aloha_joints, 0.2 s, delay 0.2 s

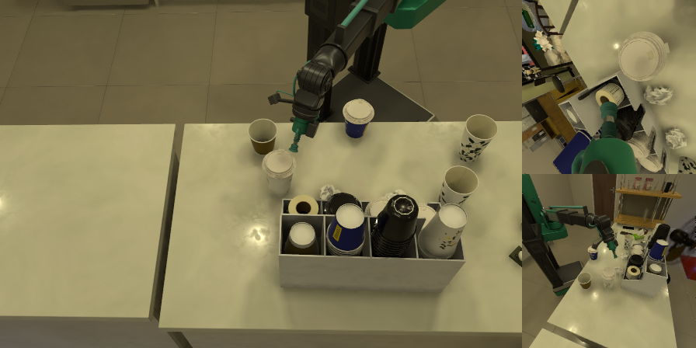R joints 73 101 147 177 0 -67 -97, 317 -857 248, 17 -54 -82, -36 75 -56, 40. Torso joints 649. Camera 826 -1383 1337, -40 33 -85, 69 72 -5
[1.269, 1.769, 0.147, 0.177, -0.001, -1.166, -1.689, 1.00, 0.649]

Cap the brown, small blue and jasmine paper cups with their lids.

[1.210, 1.782, 0.148, 0.177, 0.005, -1.113, -1.630, 1.00, 0.649]
